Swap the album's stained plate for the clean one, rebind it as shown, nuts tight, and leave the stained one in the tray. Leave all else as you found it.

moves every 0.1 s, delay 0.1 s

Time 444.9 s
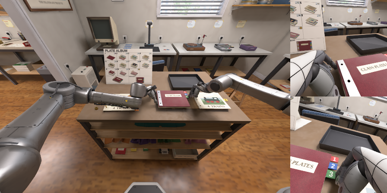C542 R582624389466594500517506598000t522548587i518555635m507547580r489544572e641564290 L520623387557582502504500400064t510504634i513396635m506453574r489455566e409569330 E500542

R500500499 L498500498t499500500i503498500m500500502r500501502
R502498498i500501500 L496498498t499505499i502494499m500500505r500501504
R504498498 L494498498t499507499i502493499m500500506r500501505
R506498498i499504501 L492498499t499506499i501493499
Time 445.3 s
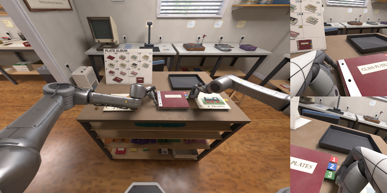C542 R583625389466594500517506598000t522548587i519552634m507547580r489544572e642564290 L520624386557582502504500400066t510505634i515393635m506453576r489456568e408570329 E500542

R507497499i499502501 L491498499i501497499
R506497500i500501500 L493498499
L496498499i500499500
hold
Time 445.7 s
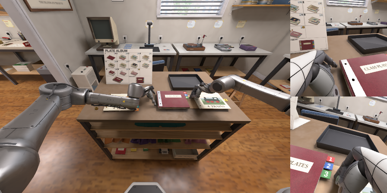C542 R586624389466594500517506598000t522548587i518552635m507547580r489544572e642564289 L517623386557582502504500400073t509511633i517391635m506453580r489457571e406569329 E500542

Ri500498500
Ri500497499
Ri500498500
Ri500501501
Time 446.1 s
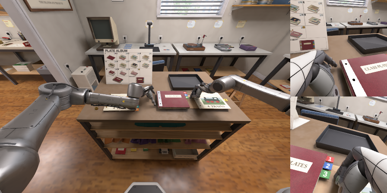C542 R586624389466594500517506598000t522548587i519550634m507547580r489544572e642564289 L517623386557582502504500400074t509511633i516388634m506453580r489457571e406569329 E500542

R497498498 L497499499
R496497498 L496499499
hold
hold
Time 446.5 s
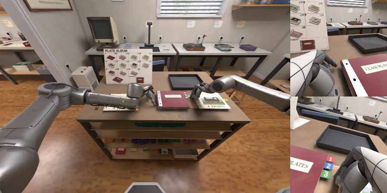C542 R585624389466594500517506598000t522548587i519550634m507547580r489544572e642564289 L516623386557582502504500400074t509511633i516388634m506453580r489457571e405569329 E500542

hold
R499489499 L499490498
R497479499 L497480498500500501500
R485471497500502497500 L486472498500500504500e493469502
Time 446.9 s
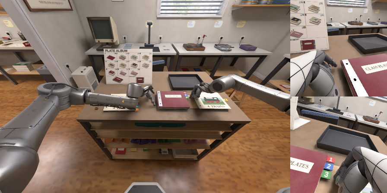C542 R585623389466594500517506598000t522548587i519550634m507547580r489544572e642563288 L516622386557582502504500400074t509511633i516388634m506453580r489457571e405568328 E500542

R472471496499505494500 L474472497500500507500e488461500
R458480495499506493500 L460481496500500508500e478466493
R448490495499505494500 L451492496500500508500
R442497494499504494500 L447498496499501507500
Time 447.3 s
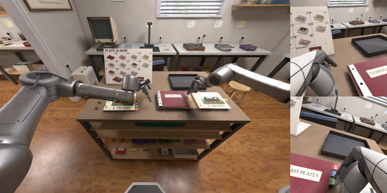C542 R576612388471596501522506597000t522548587i519550634m507547580r489544572e639558294 L506612386551586503504500400074t509511633i516388634m506453580r489457571e398555328 E500542

R441499494499504494500 L446499495499501507500
R440499493499504494500 L445499495499500507500e469479479
R440498493499504495500 L445498495500500507500e469478477
R439498493499504495500 L444498495500500506500e471481475
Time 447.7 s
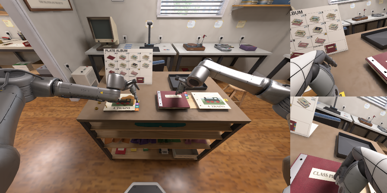C542 R553612385479598501529505596000t522548587i519550634m507547580r489544572e628559309 L484613384542591502504500400074t509511633i516388634m506453580r489457571e385548319 E500542

R439499493499504495500 L444499495499500506500
R439499493499504494500 L444499495499500507500
R440499493499504495500 L445498495500500507500
R442499493499504495500 L447499495500500507500
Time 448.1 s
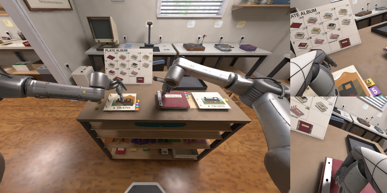C542 R528612383486599501535504594000t522548587i519550634m507547580r489544572e608560325 L461612382534594502504500400074t509511633i516388634m506453580r489457571e373541307 E500542

R444499493499504495500 L448499495499500507500e483485476
R446500494499504495500 L450499496499500506500e485486477
R450502494499503496500 L454502496500500505500e487491479
R459509495 L462509496
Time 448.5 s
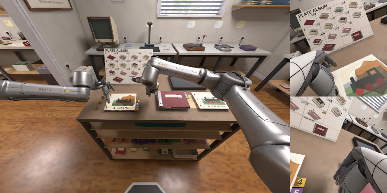C542 R505612380493600500541503591000t522548587i519550634m507547580r489544572e583560335 L439612380525597501504500400074t509511633i516388634m506453580r489457571e364536295 E500542

R471514496 L472513497
R486511498501500500500 L486510498
R497504498 L497503499500500501500
hold
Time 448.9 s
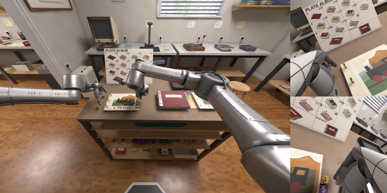C542 R492616379495600500542502591000t522548587i519550634m507547580r489544572e570562337 L426616379523597501504500400074t509511633i516388634m506453580r489457571e361536289 E500542

hold
hold
hold
L501499499
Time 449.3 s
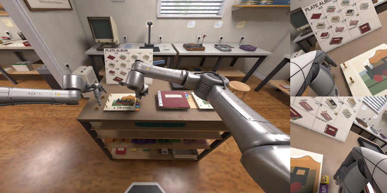C542 R492617379495600500542502591000t522548587i519550634m507547580r489544572e569562338 L426617379522597501504500400074t509511633i516388634m506453580r489457571e361536290 E500542

R502500499 L503499499
R503500499
hold
hold
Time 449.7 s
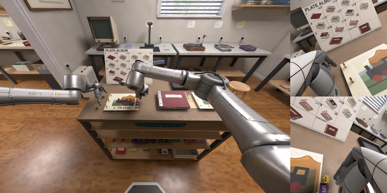C542 R492617379495600500542502591000t522548587i519550634m507547580r489544572e570562337 L427617379522597501504500400074t509511633i516388634m506453580r489457571e361536290 E500542

hold
R501503500 L501504498500499500500
R502509501500499500500 L501509497
R503514501 L501514497500499500500
R503515500500499501500 L501515498500499500500
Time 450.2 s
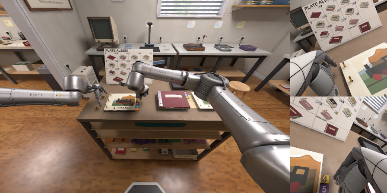C542 R493619379495600500541502591000t522548587i519550634m507547580r489544572e570563337 L427619379522597501505500400074t509511633i516388634m506453580r489457571e361537290 E500542

R502514499e500513498 L502514499
R501510499 L502510499t501495501i500506501
R497505499 L505505498t501492501i500507501
R494501499 L507501499t500493502i500508502m500500499r500500499
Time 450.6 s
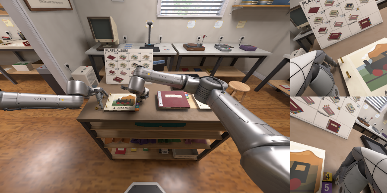C542 R493625379495600499541503591000t522548587i519550634m507547580r489544572e571567337 L427625379522597501506500400073t509510633i516389635m506453580r489457571e361541291 E500542

R493499498 L508499499t500499500i500502500m500501500r500500501
R495499498 L507499499t500501500i500501500r500500501
R496499497 L507499498t500497500i500504500m500500499r500500499
R495499497 L508499498t500496500i501504501m500500497r500500497
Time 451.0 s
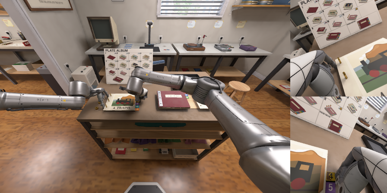C542 R491625379495600500541502591000t522548587i519552635m507547580r489544572e568567337 L429625379522597501506500400064t510504634i515395635m506453580r489457572e362542292 E500542

Ri500499500 Lt500496500m500500496
Lr500500497
R497499498500499500500i501495499 Lt500496501m500500497r500500497
Ri501495499
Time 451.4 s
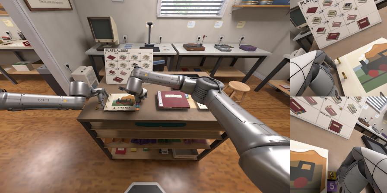C542 R490625379495600500541502591000t522548587i518557636m507547580r489544572e568567337 L429625379522598501506500400062t510503634i514396635m506453576r489457568e362543293 E500542

Ri501494498
R498499498i501493498 L506497499t500496500m500500499r500499499
R498497498i501494498 L506496499
R498495498i501493498 L506494499
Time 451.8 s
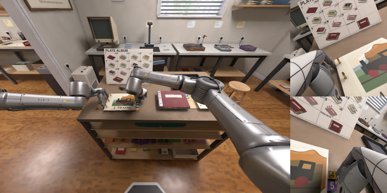C542 R490625379495600500541502591000t522548587i518557636m507547580r489544572e567567337 L429625379522598501506500400062t510503634i514396635m506453575r489456566e362543293 E500542

R498494498i502490497 L506493499
R497492498i502490497 L506491499t500497501
R497491498i502489496 L506490498t500498501i503501501r500500501e504493504
R497489498i502488496 L506488498m500500501
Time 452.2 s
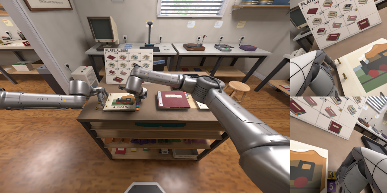C542 R490623379495600500541502591000t522548587i518556636m507547580r489544572e568565337 L429623379522598501506500400062t510503634i514397635m506453574r489456565e362542292 E500542

R497487498 L506487499i503502500r500500502
R497484498 L505484499t500496500i503504500r500500501
R498482498i502486495 L506482499i503503501r500500499
R502478498 L511478499t500496500m500500499
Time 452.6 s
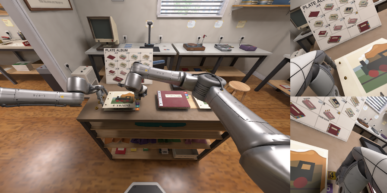C542 R490618379495600500541502591000t522548587i518555635m507547580r489544572e568563337 L429619379522598501506500400062t510504634i514397635m506453575r489456567e362537292 E500542

R507477498i502487495 L517476499i503501501r500500499
R513481497 L523480499t500497501m500499500
R517487498i502487495e515498498 L526486499i503500500m500500501r500500501
R516492498 L526492499t500498500m500500502r500500502
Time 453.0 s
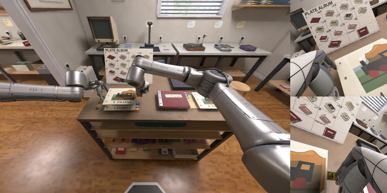C542 R494611379496600500541502591000t522548587i518553635m507547580r489544572e572558338 L433611379522598501506500400062t510504634i514397636m506453574r489456566e363534292 E500542

R513495498 L524495499t500496501i503501501
R510497498 L520497499t500495501i503503501
R507497498 L517497499t500496501i503502501m500500499r500500499
R502498497 L513497498t500495501
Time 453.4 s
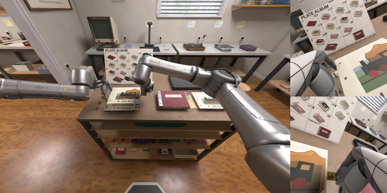C542 R501609379495600500541502591000t522548587i518552635m507547580r489544572e578558336 L440609379522598501506500400063t510504634i513397636m506453576r489456568e365534296 E500542

Li503502501
Lr500500499
Ri502487495 Lm500500499
hold
L507498499 B501495500
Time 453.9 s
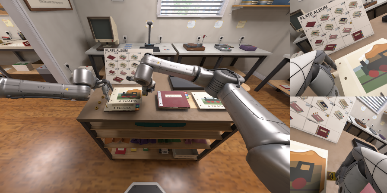C542 R503609379496600500541502591000t522548587i518552635m507547580r489544572e580558336 L441609379522598501506500400062t510504634i514397636m506453575r489456566e366534297 E500542

B502487500
R498499498 B504476500
B506466500
B508457500
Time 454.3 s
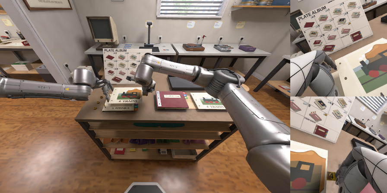C542 R504609379496600500541502591000t522548587i518552634m507547580r489544572e582558336 L442609379522597501506500400062t510504634i514397636m507453574r489456566e368534298 E500542

B509450500
B511443500
B512437500
B512433500
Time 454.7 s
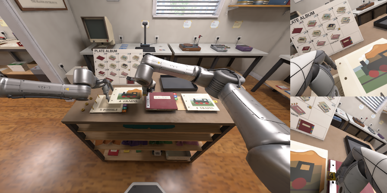C542 R503609379496600500541502591000t522548587i518552634m507547580r489544572e581558336 L442609379522598501506500400062t510504634i514397636m507453574r489456566e367534297 E500542

B512430500
B513429500
B513429500
B512432500
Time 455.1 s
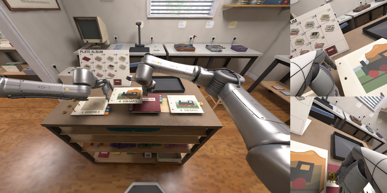C542 R503609379496600500541502591000t522548587i518552634m507547580r489544572e580558336 L442609379522598501506500400062t510504634i514397636m507453574r489456566e366534297 E500542

B512436500
B511441500
B509447500
B508454500
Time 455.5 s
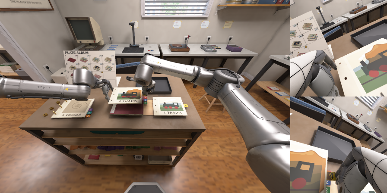C542 R503609379495600500541502591000t522548587i518552634m507547580r489544572e579558336 L441609379522598501506500400062t510504634i514397636m507453574r489456566e365534297 E500542

B507463499
B505472500
B503483500
Ri502488495 B501492500
